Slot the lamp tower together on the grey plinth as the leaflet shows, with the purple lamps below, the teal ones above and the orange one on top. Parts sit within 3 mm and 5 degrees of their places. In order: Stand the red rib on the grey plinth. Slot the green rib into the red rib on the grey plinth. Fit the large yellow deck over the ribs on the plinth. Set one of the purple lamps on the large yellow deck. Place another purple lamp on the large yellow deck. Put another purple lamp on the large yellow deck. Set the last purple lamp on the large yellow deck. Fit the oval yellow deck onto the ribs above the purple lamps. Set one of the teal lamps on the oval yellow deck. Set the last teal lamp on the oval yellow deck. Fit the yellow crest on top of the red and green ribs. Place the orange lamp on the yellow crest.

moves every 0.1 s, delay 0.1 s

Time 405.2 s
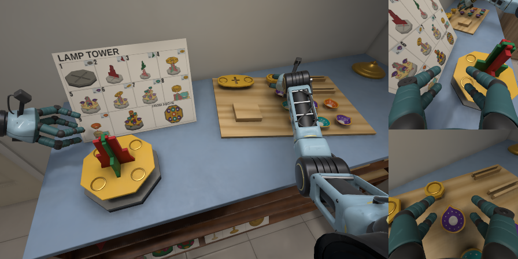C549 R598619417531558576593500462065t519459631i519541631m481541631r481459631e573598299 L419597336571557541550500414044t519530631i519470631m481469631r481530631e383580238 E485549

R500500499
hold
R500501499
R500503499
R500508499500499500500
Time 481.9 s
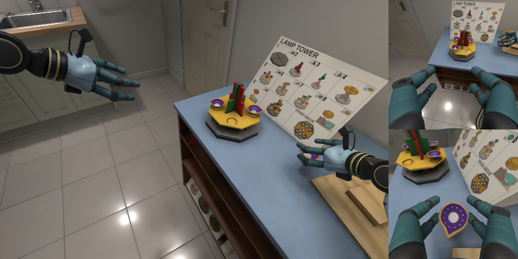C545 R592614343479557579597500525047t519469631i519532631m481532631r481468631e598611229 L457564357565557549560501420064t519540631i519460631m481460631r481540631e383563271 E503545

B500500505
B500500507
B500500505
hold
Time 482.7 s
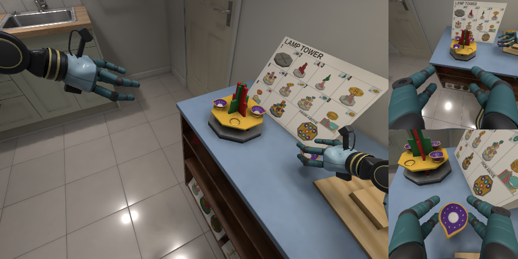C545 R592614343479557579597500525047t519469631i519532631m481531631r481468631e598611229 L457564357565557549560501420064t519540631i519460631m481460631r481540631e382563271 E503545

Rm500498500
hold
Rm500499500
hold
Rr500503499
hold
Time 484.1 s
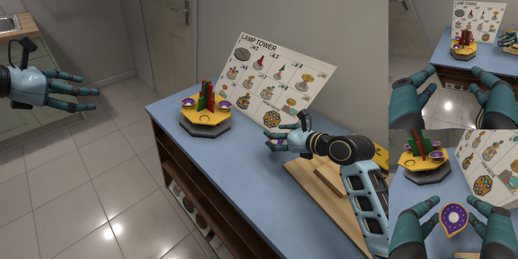C545 R562614362461557572588500548047t519469631i519532631m481532631r481469631e595611252 L427564343551557564578501437064t519540631i519460631m481460631r481540631e376563241 E489545

E405500
Rr500501500 E439500
hold
hold
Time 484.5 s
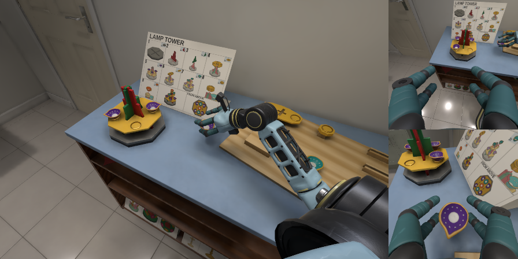C545 R509614375437557552564500577047t519469631i519532631m481532631r481469631e581611286 L391564308524557578595501470064t519540631i519460631m481460631r481540631e381563194 E467545

hold
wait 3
R496497499500501500500
R489494499500502500500
R476489499500503500500
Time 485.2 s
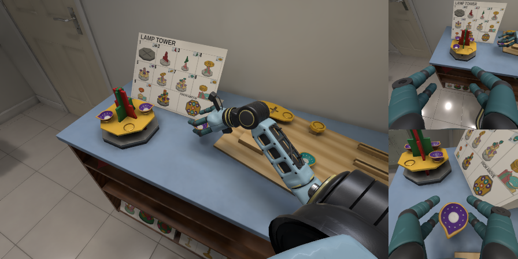C545 R505613375436557551562500578047t519469631i519532631m481532631r481468631e579611288 L390564305522557579596501472064t519540631i519460631m481460631r481540631e382563192 E466545

R463485498500505500500
R450481498500507500500r500501501
R440479497501508500500
R434479497501509500500m500498501
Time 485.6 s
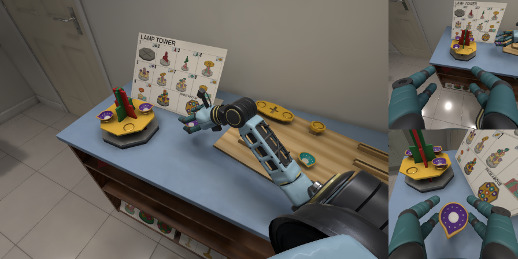C545 R493609375439558554567500574047t519469631i519532631m481532631r481468631e569612295 L390564305522557579596501472064t519540631i519460631m481460631r481540631e382563192 E466545

R431481497501510500500r500502500
R430484497500510500500m500498500
R429488497500510501500
R429493496501510501500r500502499
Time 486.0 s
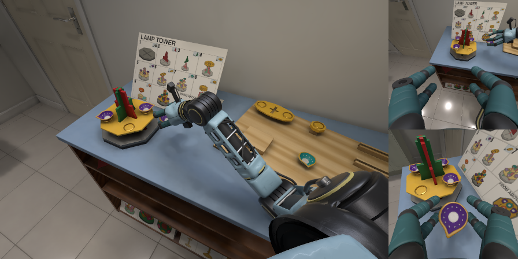C545 R471604375446558561575499567047t519469631i519532631m481531632r481468632e549613302 L390564305522557579596501472064t519540631i519460631m481460631r481540631e382563192 E466545

R430497496501510500500
R437501496501509500500
R447505497501507500500e456487501
R463510497
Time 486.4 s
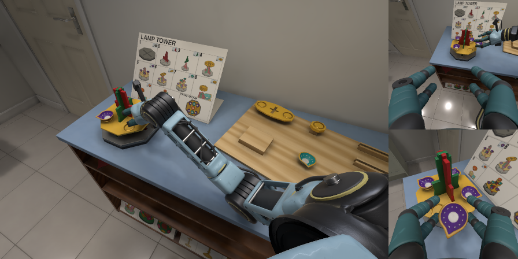C545 R452603375452558566581499559047t519469631i519532631m481531631r481468631e533610303 L390564305522557579596501472064t519540631i519460631m481460631r481540631e383563192 E466545

R477513498501503500500m500499499
R490515498
R497514499
R500512499
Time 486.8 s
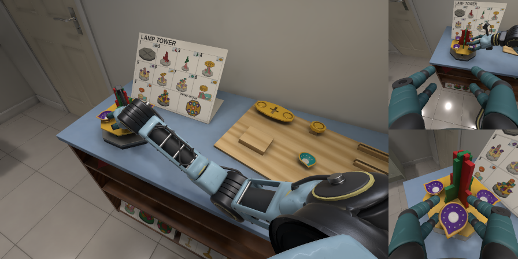C545 R441607375456557569584498555047t519469631i519532631m481532631r481468631e526608302 L390564305522557579596501472064t519540631i519460631m481460631r481540631e383563191 E466545

R501508499
R501504500
hold
hold
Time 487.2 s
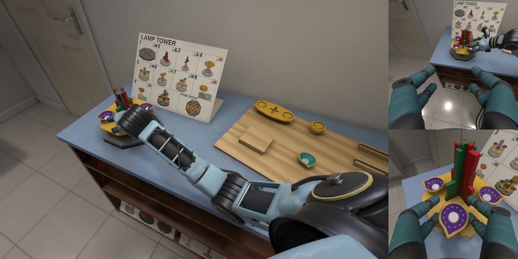C545 R441610375456557569584498555047t519469631i519532631m481532631r481468631e527609301 L390564305522557579596501472064t519540631i519460631m481460631r481540631e383563191 E466545

hold
hold
Rm500499500
hold
R502500500r500502500
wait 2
R502499500
hold
R502500499499500501500m500498501
R502502499499499502500
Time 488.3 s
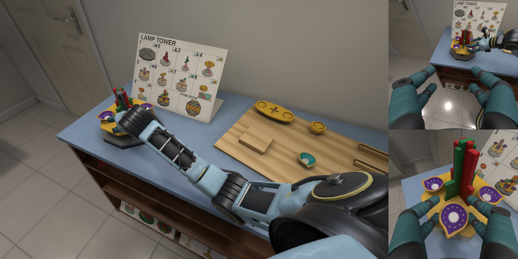C545 R441610375456557569584499555047t519469631i519532631m481532631r481469631e527609301 L390564305522557579596501472064t519540631i519460631m481460631r481540631e383563191 E466545

R501503499
R501503499499499502500m500498500
R501502500r500502499
R501502500m500498499
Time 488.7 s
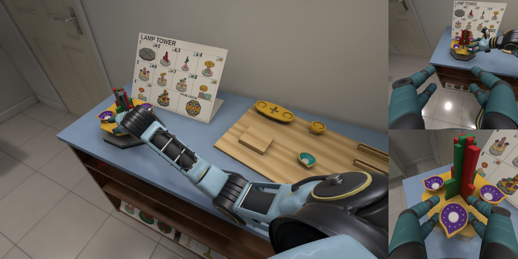C545 R441611375454557568583501556047t519469631i519532631m481532632r481469631e527610301 L390564305522557579596501472064t519540631i519460631m481460631r481540631e383563191 E466545

R501502501t500491499i500508500m500508499r500492499
Rt500491500m500509499r500491500
R501500500m500509499r500491500
Rm500504500r500496500
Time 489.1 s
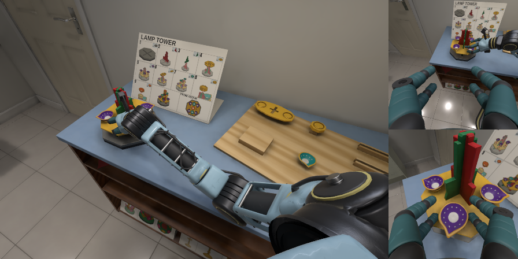C545 R441612375454557568583501556062t519460631i519539631m481539631r481461631e527610301 L390564305522557579596501472064t519540631i519460631m481460631r481540631e383563191 E466545

Rm500501500
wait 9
R502496500
R502491500
R506483501
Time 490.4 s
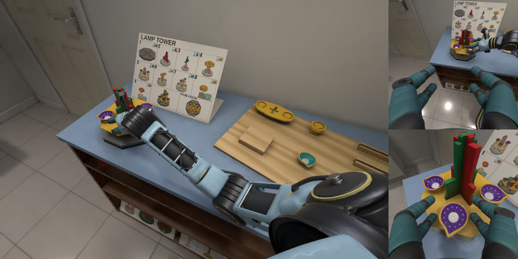C545 R441611375454557568583501556064t519460631i519540631m481541631r481460631e527610301 L390564305522557579596501472064t519540631i519460631m481460631r481540631e383563191 E466545

R513477502500499500500t500494499i500506500m500506500r500494500
R528476506500498499500t500482499i500518500m500518500r500482500
R544479510499498499500t500482500i500518500m500518500r500482500e526501512
R559485515498497499500r500487500
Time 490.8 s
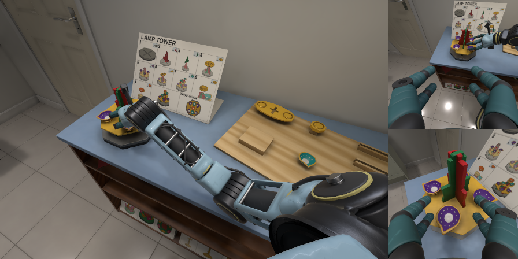C545 R448604376453558567582501557092t519445631i519553631m481554631r481447631e531609303 L390564305522557579596501472064t519540631i519460631m481460631r481540631e383563192 E466545

R567489516498497499500t500496500i500506500
R571492517498496498500m500502500
R573493517498496498500
R574494518498496498500
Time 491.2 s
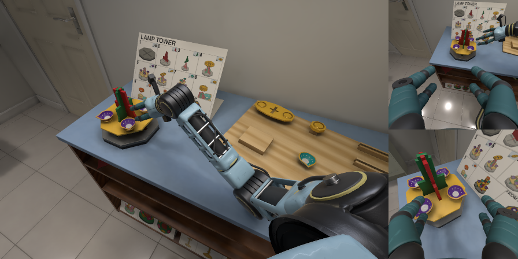C545 R467601381451560564580501560102t519441631i519559631m481559631r481441631e541610305 L390564305522557579596501472064t519540631i519460631m481460631r481540631e382563191 E466545

R574494518498496498500e548496503
R574494518498496498500e547493502
R574494518498496498500
R573494517498496498500
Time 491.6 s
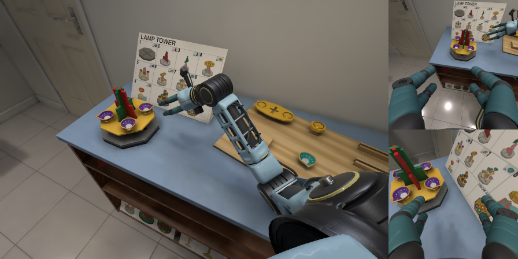C545 R493599387449562560577501564102t519441631i519559631m481559631r481441631e560609305 L390564305522557579596501472064t519540631i519460631m481460631r481540631e382563191 E466545

R573494517499496498500
R573497517499497498500
R573500517499497498500
R572506517498497497500
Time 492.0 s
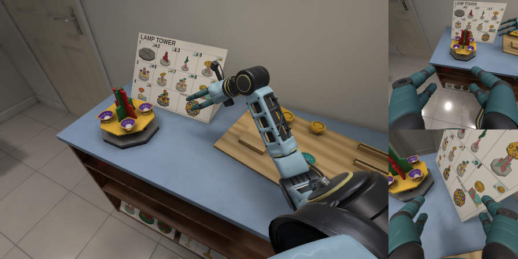C545 R516598393448564556574501568102t519441631i519559631m481559631r481441631e571606304 L390564305522557579596501472064t519540631i519460631m481460631r481540631e382563192 E466545

R572510517498496497500
R571513517498496497500
R571515516498497498500
R571515516499497498500
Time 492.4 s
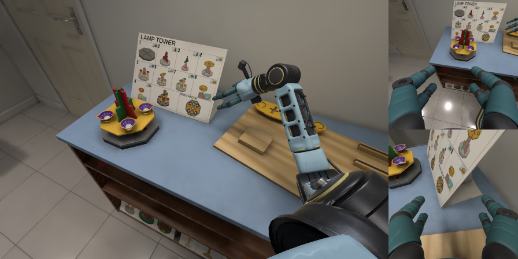C545 R539602398447566552570500571102t519441631i519559631m481559631r481441631e578603303 L390564305522557579596501472064t519540631i519460631m481460631r481540631e382563192 E466545

R571516516499497498500
R570516516499497498500
R570516516499497497500
R570516516499497497500
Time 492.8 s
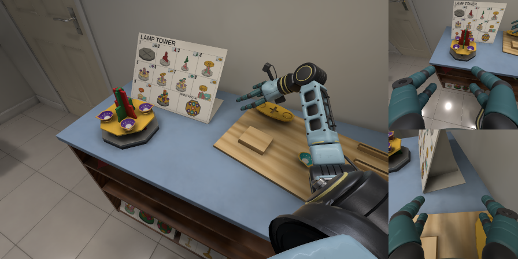C545 R562608404445568549567500574102t519441631i519559631m481559631r481441631e583597305 L390564305522557579596501472064t519540631i519460631m481460631r481540631e382563192 E466545

R568516515498497497500
R560517513499498497500
R548518510499498498500
R532517507
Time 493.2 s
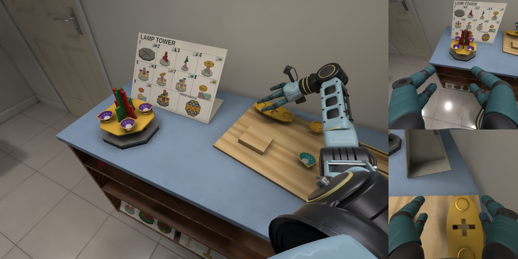C545 R581614408445569546564500577102t519441631i519559631m481559631r481441631e587588312 L390564305522557579596501472064t519540631i519460631m481460631r481540631e382563191 E466545

R517513503
R507508501
hold
hold
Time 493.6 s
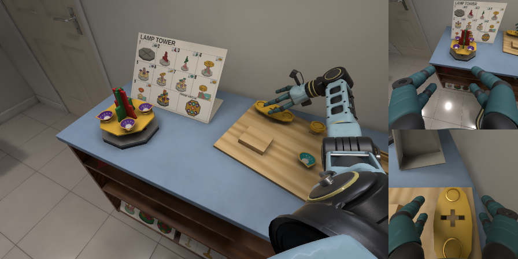C545 R586617409445570546564500577102t519441631i519559631m481559631r481441631e587585314 L390564305522557579596501472064t519540631i519460631m481460631r481540631e382563191 E466545

hold
R500500499500500499500
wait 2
R499501498
R498504498
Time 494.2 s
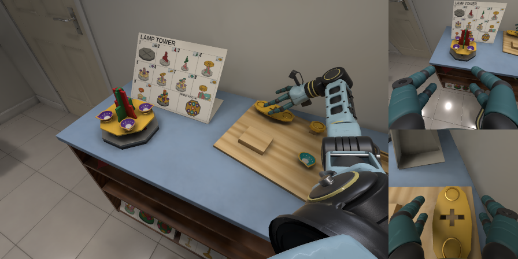C545 R586618410446571546564499577102t519441631i519559631m481559631r481441631e587585314 L390564305522557579596501472064t519540631i519460631m481460631r481540631e382563191 E466545

R498510497
R498515498
R499515498
R499512499
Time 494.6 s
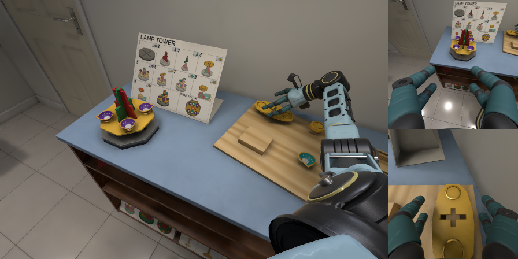C545 R586621409446571546564499577102t519441631i519559631m481559631r481441631e586586313 L390564305522557579596501472064t519540631i519460631m481460631r481540631e382563192 E466545

hold
R500502498500500499500
R500500498
Rt500506500i500494500m500494500r500506500
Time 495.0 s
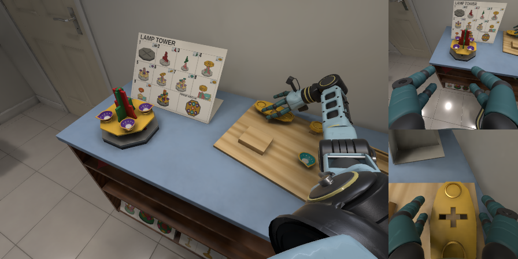C545 R585624409446571545564499577102t519441631i519559631m481559631r481441631e586586313 L390564305522557579596501472064t519540631i519460631m481460631r481540631e382563191 E466545

Rt500512500i500488500m500488500r500513500
Rt500512500i500488500m500488500
Rt500512500i500489500m500489500r500512500
Rt500512500i500489500m500501500r500499500
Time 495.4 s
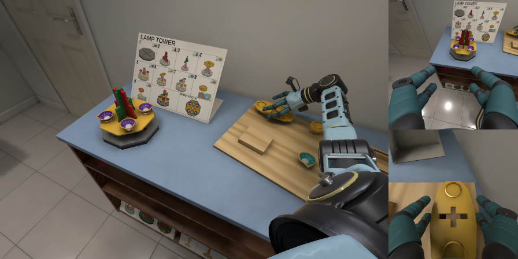C545 R585624409446571545564499577079t519453631i519548631m481551631r481450631e586587313 L390564305522557579596501472064t519540631i519460631m481460631r481540631e382563191 E466545

Rt500501500i500499500m500498500r500502500
Rt500501500i500496500m500492501r500509501
Rt500504500i500490500m500484501r500517501
Rt500511499i500482499m500476500r500524500
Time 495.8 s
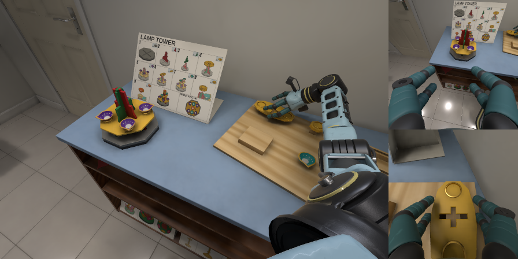C545 R585624409446571545564499577064t519460631i519540631m481550631r481451631e586587313 L390564305522557579596501472064t519540631i519460631m481460631r481540631e382563191 E466545

Ri500484498r500524499
hold
Ri500496499m500476499
Rt500499501i500500501m500478500r500522500
